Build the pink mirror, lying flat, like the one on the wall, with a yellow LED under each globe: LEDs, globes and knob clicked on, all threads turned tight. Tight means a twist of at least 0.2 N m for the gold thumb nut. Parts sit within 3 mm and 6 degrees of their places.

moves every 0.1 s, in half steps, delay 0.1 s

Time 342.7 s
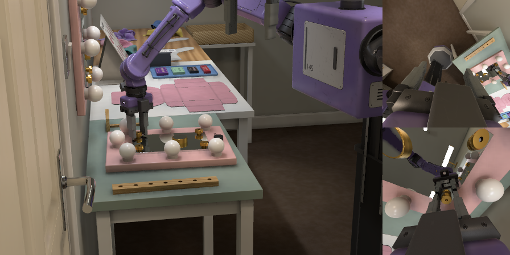C518 R456654713500600500432500426035e516543731 L531553575500600500427500568094e605516539

R499498502500364500500
R500500500500438500500
R500500500500524500465
R501500498500594500500
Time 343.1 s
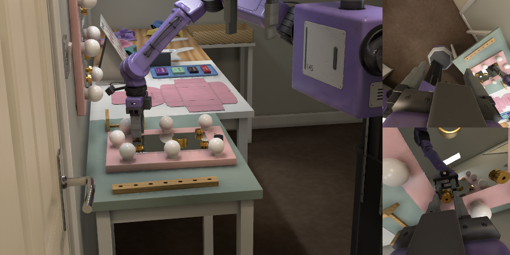C518 R456654713500600500482500402030e517546737 L531553575500600500427500568094e605516539

R501500498499628502500
R500500500500640500500
R500500500500644500500
R500500500500644500500
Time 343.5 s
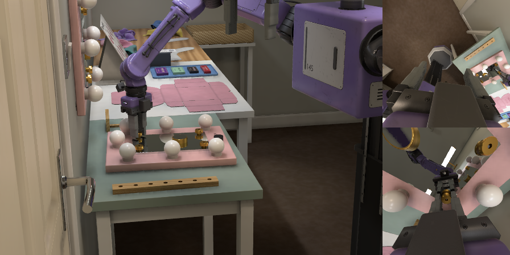C518 R456654713500600500429500430024e516543732 L531553575500600500427500568094e605516539

R500500500500644500500
R500500500502644501500
R502500501502644501500
R502498501502644501500
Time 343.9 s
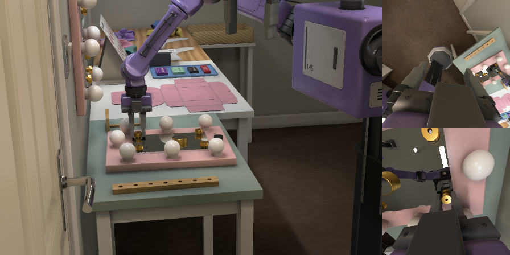C518 R456654713500600500401500510024e514539722 L531553575500600500427500568094e605516539

R502498501500644500500
R502498501500644500500
R502498501500644500500
R502498501500642500500
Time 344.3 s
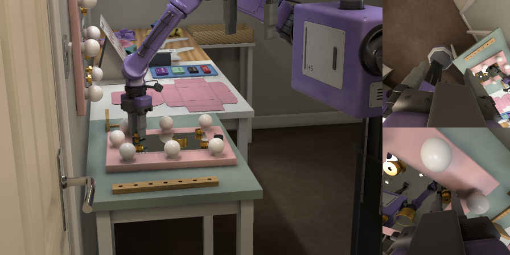C518 R456654713500600499430500571024e513538716 L531553575500600500427500568094e605516539

R502498501501642498500
R502498501501642498500
R502498501501644498500
R502498501500644500500
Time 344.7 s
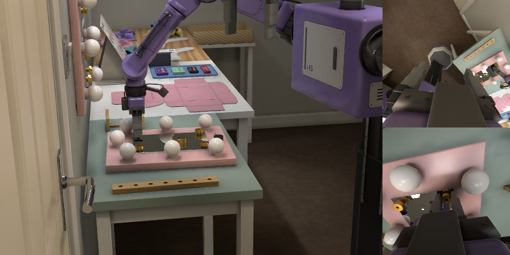C518 R456654713500600499509501600024e513537706 L531553575500600500427500568094e605516539

R502498501502644501500
R502498501502644501500
R502498499502644501500
R502498499500644500500
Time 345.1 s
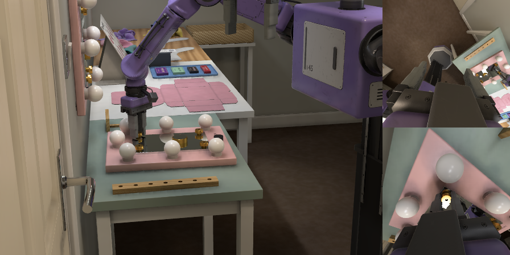C518 R456654713500600500576500564024e512538698 L531553575500600500427500568094e605516539

R502498499500646500500
R500498500500646500500
R501500502500646500500
R501500502500646500500
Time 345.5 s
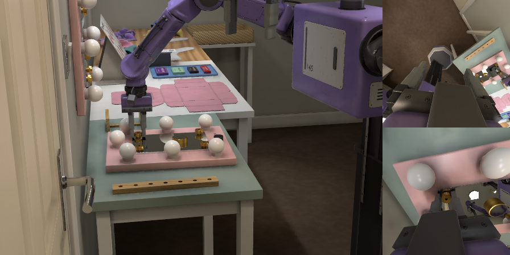C518 R456654713500600500600500492026e512540692 L531553575500600500427500568094e605516539

R502500501500638500500
R502500501500602500500
hold
hold
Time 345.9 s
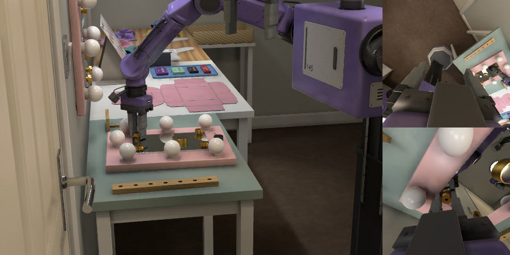C518 R456654713500600500577500437025e513542688 L531553575500600500427500568094e605516539

R500500500500510500500
hold
hold
hold
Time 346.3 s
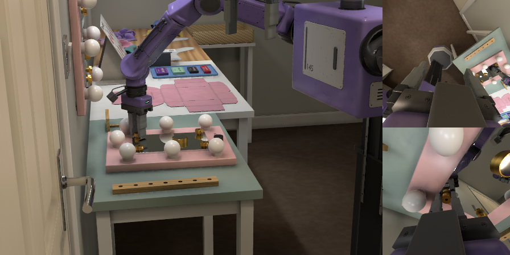C518 R456654713500600500575500433025e513542688 L531553575500600500427500568094e605516539

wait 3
R500502500
hold
hold
R500502500500516500500
R500502500500530500500e502508486
R500502500500530500500
R500502500500520500500
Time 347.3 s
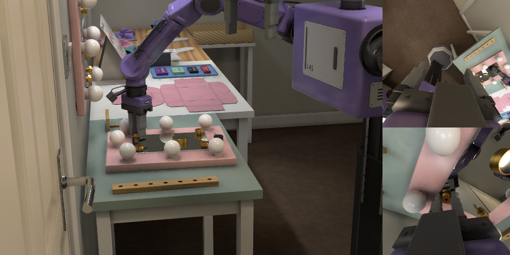C518 R456654713500600500569500427025e513543687 L531553575500600500427500568094e605517539

hold
hold
hold
R502502501500504500515
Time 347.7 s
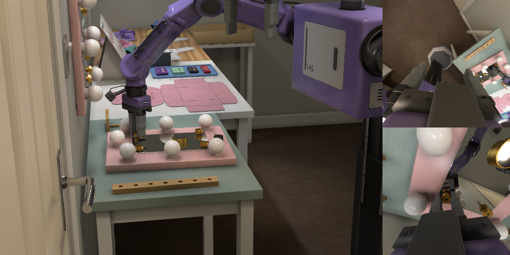C518 R456654713500600500565500424024e513543686 L531553575500600500427500568094e605517539

hold
R500502500500502500500
hold
R500498500500492500500
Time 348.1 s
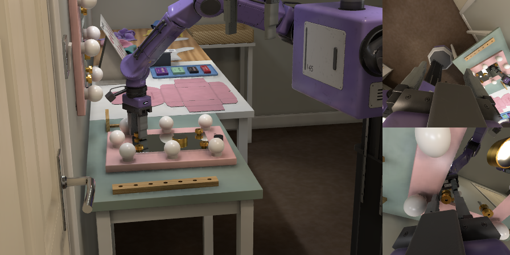C518 R456654713500600500564500423039e513544686 L531553575500600500427500568094e605517539

R500498500500454500500
R500498500500408500500
R500500500500372500500
R500500500500354500500
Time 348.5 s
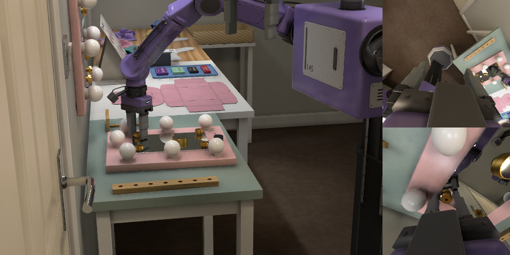C518 R456654713500600500588500452039e513542689 L531553575500600500427500568094e605517539

R500500500500350500500
R500496500500354500500
R500482500500394500500
R501460498500438500500
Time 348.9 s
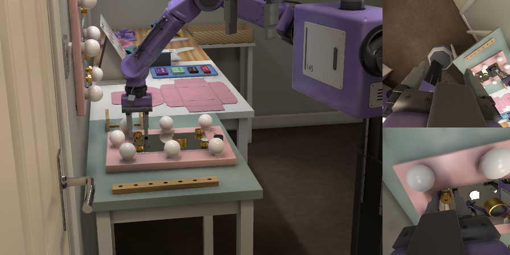C518 R456654713500600500597500526039e513539695 L531553575500600500427500568094e605517539

R502428499e524452494
R504398499500492500540
R513376499500498500540
R523366498500498500540
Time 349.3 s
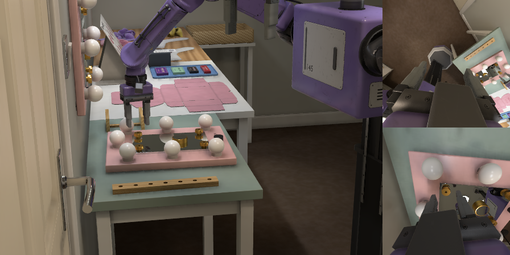C518 R456640713499600500593501537078e517530694 L531553575500600500427500568094e605516539

R540372496501492498516
R559386497501482498500
R584416496501470498500
R605444493501460498500
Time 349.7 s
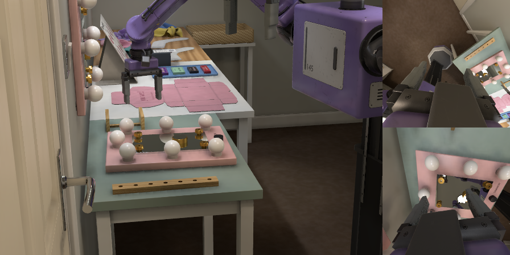C518 R464622712499600500590501544094e529516693 L531553575500600500427500568094e605516539

R620470491501456498500
R625488490501458498500
R608496492501464498500
R584500496499474498500
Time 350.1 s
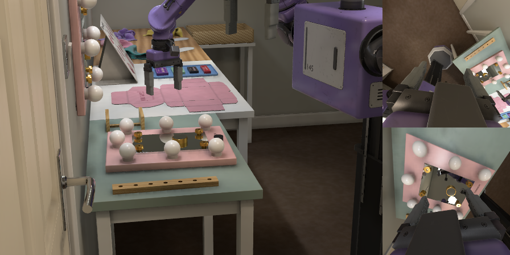C518 R480618711499600500579500561094e539508693 L531553575500600500427500568094e605516539

R551502497499484498500
R525502499
hold
hold
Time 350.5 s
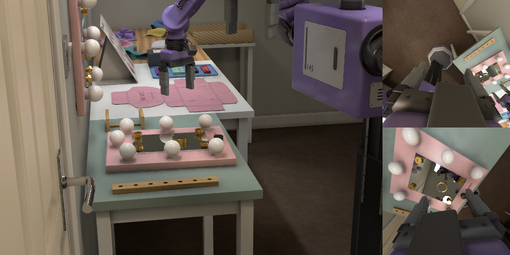C518 R489618711500600500573500568094e546504694 L531553575500600500427500568094e605516539

hold
hold
hold
hold
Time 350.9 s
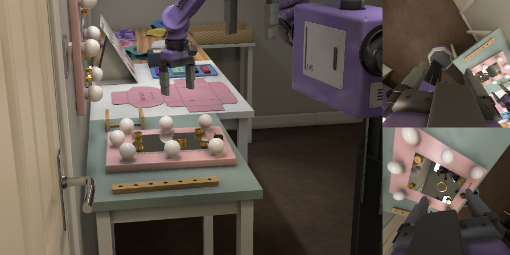C518 R489618711500600500573500568094e546504694 L531553575500600500427500568094e605516539

hold
hold
hold
hold
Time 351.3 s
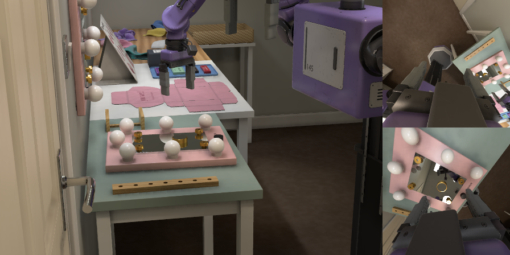C518 R489618711500600500573500568094e546504694 L531553575500600500427500568094e605516539

done
